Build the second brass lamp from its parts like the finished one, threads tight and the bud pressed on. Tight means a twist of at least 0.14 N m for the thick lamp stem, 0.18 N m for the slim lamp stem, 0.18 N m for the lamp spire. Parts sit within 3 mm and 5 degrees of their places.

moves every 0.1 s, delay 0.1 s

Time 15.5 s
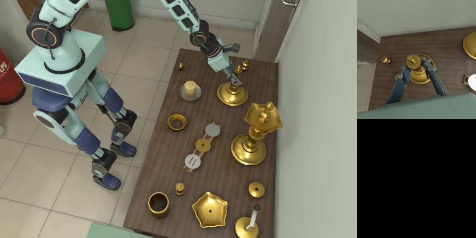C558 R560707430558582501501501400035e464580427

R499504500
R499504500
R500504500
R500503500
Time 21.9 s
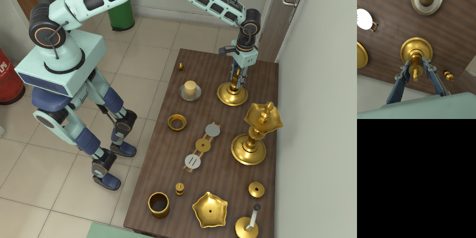C558 R562710431502600499462502592036e479609442

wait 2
R497501498500479501516
R494501497499456501500
R496501496499448501500
R499500499500447500500
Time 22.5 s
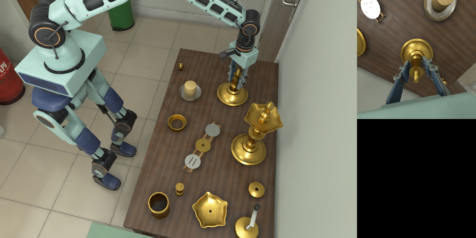C558 R560711430501600499427501569052e479607439

R500500499500447500500
R500499500500447500500
R500499500500447500500
R501500500500447500500
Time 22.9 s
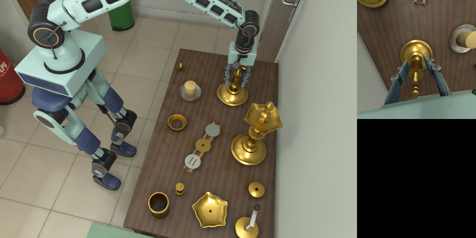C558 R560711430501600500400501505052e479606435

R501500500500447499500
R500500500500448499500
R500499500499449500500
R500500500499447500500
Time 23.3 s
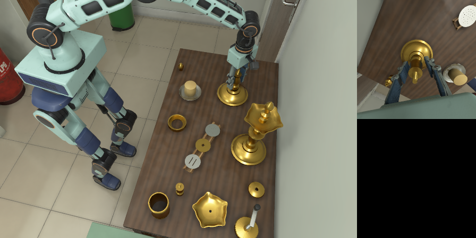C558 R560711430501600501428502431052e479605429

R500501500500447500500
R500500500500447500500
R500500499499447500500
R500500500499448500500
